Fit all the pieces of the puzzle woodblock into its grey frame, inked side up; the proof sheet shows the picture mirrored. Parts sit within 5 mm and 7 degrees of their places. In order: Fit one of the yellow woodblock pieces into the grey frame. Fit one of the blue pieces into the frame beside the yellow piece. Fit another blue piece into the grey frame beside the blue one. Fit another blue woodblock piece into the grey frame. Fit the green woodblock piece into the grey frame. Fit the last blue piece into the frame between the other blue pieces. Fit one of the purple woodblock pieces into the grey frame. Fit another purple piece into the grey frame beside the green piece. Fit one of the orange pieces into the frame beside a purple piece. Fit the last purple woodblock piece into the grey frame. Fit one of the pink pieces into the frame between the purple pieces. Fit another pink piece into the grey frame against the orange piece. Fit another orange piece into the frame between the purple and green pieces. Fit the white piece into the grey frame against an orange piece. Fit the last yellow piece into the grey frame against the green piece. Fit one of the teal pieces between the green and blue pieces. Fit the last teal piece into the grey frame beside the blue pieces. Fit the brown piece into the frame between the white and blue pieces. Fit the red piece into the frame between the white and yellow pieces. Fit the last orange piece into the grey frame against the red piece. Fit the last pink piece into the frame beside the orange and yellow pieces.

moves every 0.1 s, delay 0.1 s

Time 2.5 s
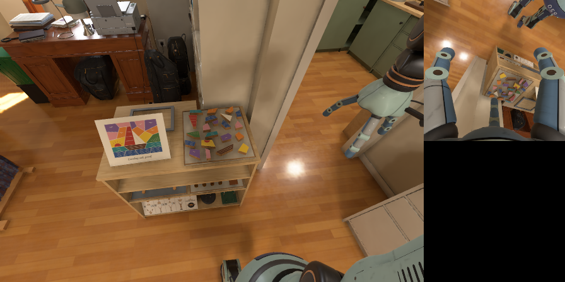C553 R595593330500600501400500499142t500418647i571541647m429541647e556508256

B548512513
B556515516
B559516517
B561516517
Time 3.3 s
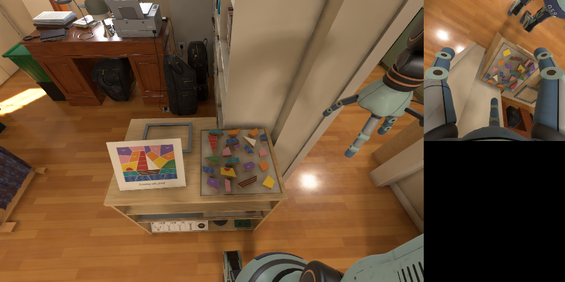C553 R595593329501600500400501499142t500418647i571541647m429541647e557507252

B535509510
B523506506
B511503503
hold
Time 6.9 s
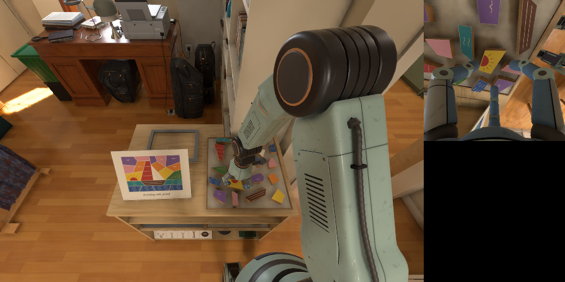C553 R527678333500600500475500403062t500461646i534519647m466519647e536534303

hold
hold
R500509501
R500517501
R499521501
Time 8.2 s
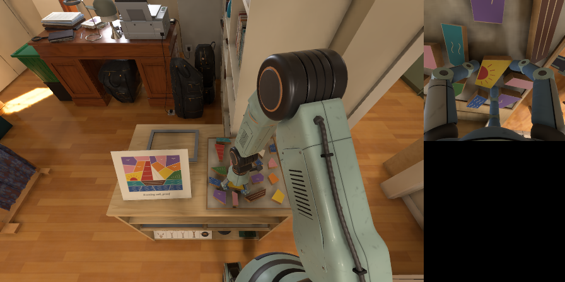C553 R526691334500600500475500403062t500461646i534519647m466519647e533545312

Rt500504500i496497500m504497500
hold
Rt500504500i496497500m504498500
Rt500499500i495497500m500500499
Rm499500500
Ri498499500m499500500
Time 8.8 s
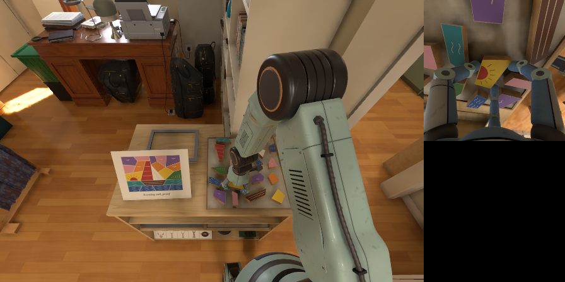C553 R526691334500600500475500403056t500463647i531518647m469518647e533545312

Rt500505499i497498499m505497499
Rt500510498i494496498m510494498
R500495500i494495497
R500485500i494494497m506495498
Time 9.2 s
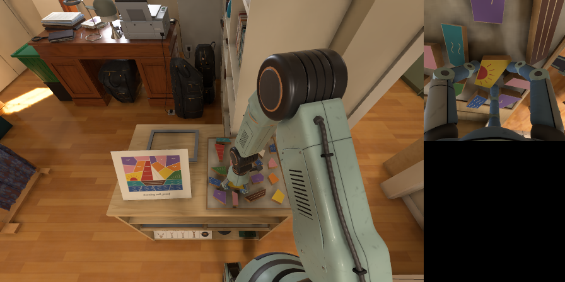C553 R526691334500600500475500403052t500464646i527517647m471517646e533545312

R496476506500501500500t500508498i495493498m503495499
R490470515499504500500i497493498m501495499
R481475528499511500500i498493499m500495499
R472486541500520500500
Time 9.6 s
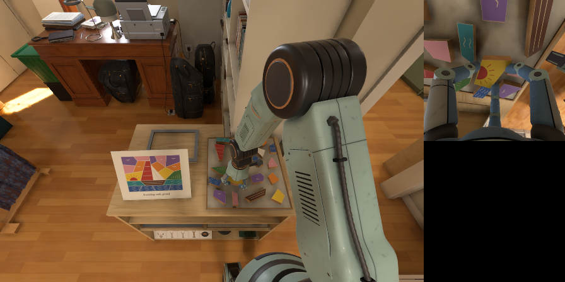C553 R524682337500600500472500404048t500464646i525516645m475516646e534539307

R465495547500529500500
R463499547500537500500i499493499m500495499
R464501542500541500500
R467501537500542500500
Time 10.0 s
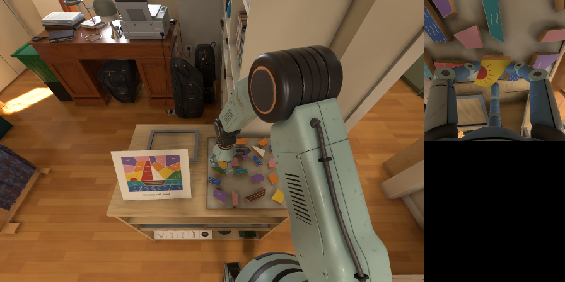C553 R510678356500600499436500424048t500464646i525516646m475516645e528544310

R470500531500542499500i500493499m499494500
R471500528500543499500
R472500526500543500500
R474500524501542500500
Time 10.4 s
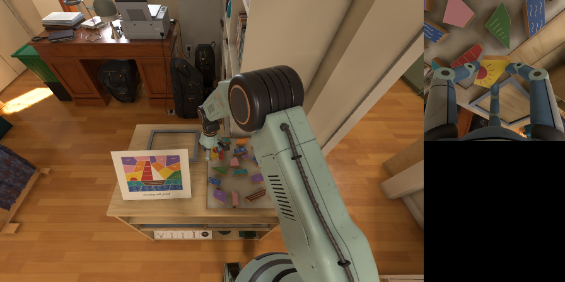C553 R497678371500600498402500478048t500463647i525516646m475515646e521555315

R475500522501543499500
R476501519500543499500
R477501518500543500500
R477500518500543500500
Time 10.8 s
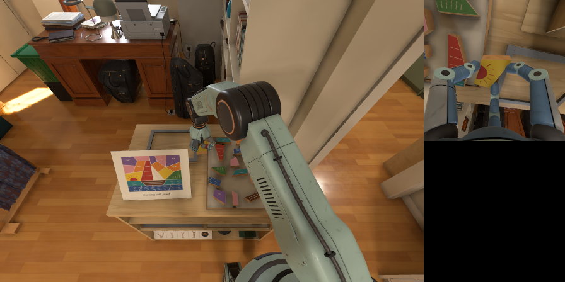C553 R486678380500600498409501541048t500463647i525516646m475515646e516565318

R478500517500542499500
R478501515500542499500
R480501514500541499500
R482500513500537499500
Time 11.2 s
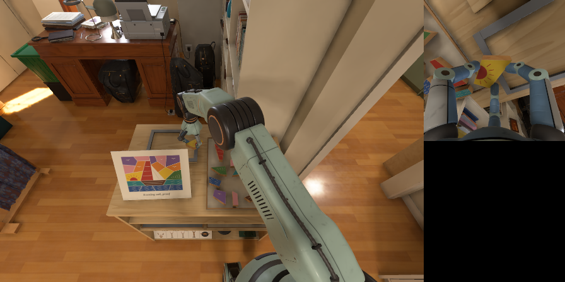C553 R476678387500600497452502588048t500463647i525516646m475515646e512577320

R484501511500533499500
R486502508500528499500
R490505506500521499500
R493509505501514500500
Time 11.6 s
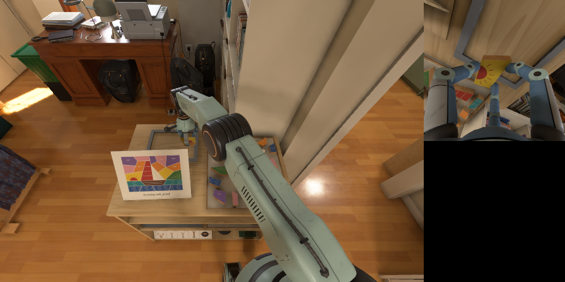C553 R469678392500600497501503600048t500463647i525516646m475515646e508591321

R496509503501508500500
R499504501500504500500
hold
hold
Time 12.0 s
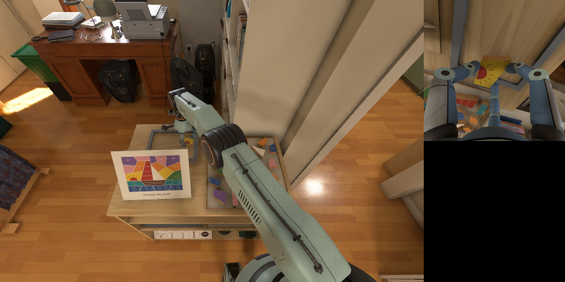C553 R467681393500600497515503599048t500463647i525516646m475515646e507599321

hold
R500501501501499500500
R499503501
R499505501501499499500
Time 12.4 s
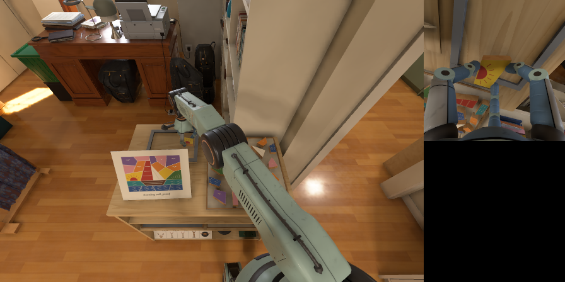C553 R467681394499600497515503599048t500463647i525516646m475515646e507598321

R500506501
R500506501501500499500
R500506500
R499505500
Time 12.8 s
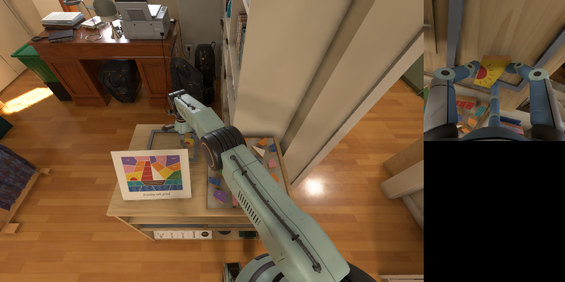C553 R467683394501600499514501599048t500463647i525516646m475515646e507601321

R500505500
R500506500
R500506500
R500506500
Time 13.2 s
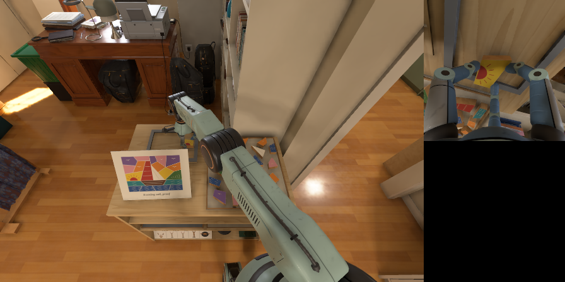C553 R467686394501600499514501599048t500463647i525516646m475515646e507604320

R500505500
R501505500
R502504500
R502502500
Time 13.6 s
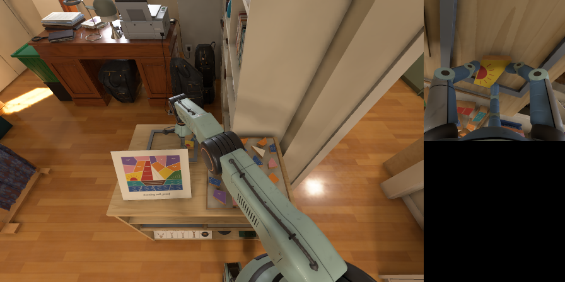C553 R467688394501600499514501599048t500463647i525516646m475515646e507606320

R502501500
R501502500
hold
R500501500
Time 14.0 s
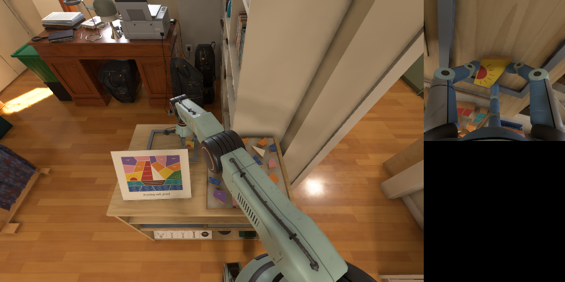C553 R467689394501600499514501599048t500463647i525516646m475515646e507606321

hold
hold
Rt500507499i499496500m499497500
Rt500502500i500498500m500499500
Rt500499500i501501500m499501500
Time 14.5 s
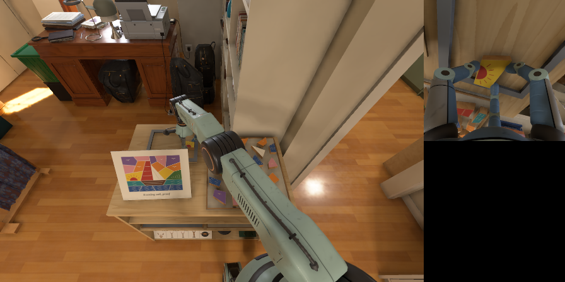C553 R467689394501600499514501599048t500463647i525516646m475515646e507606321

Rt500497500i503502500m497502500
hold
Ri503501500
Rt500501500i503501500m497501500
Ri504501500m496502500
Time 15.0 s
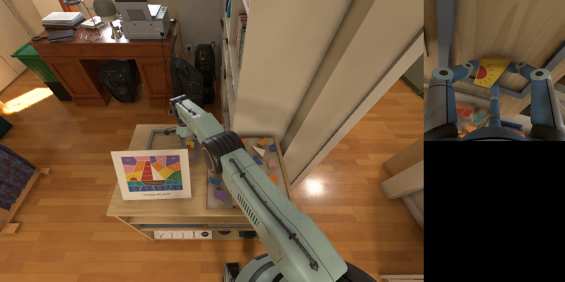C553 R468689394501600499514501599055t500460647i528518646m472517646e507606321

Rt500502500i504501501m496502501
R500499500
R500497500
R501488500m499500500
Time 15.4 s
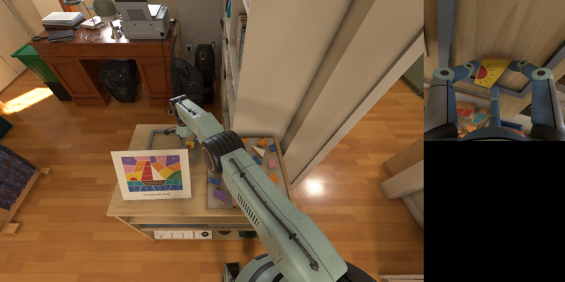C553 R468689394501600499514501599060t500461647i532519647m468519647e507606321

R504480500500501500500
R518479499500507500500
R535484498500513500500i501500500
R550490497500517500500
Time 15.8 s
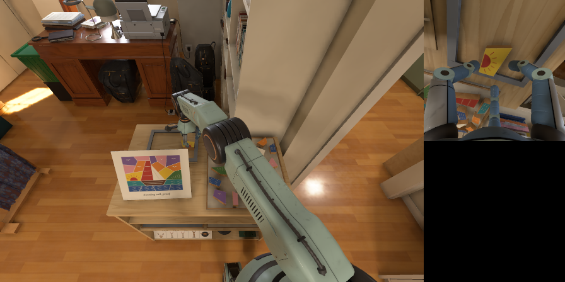C553 R473682394501600499522501598060t500462647i532519647m468519647e509594321

R559496496500521500500
R563499495500523500500
R563499495500523500500
R562499495500522499500
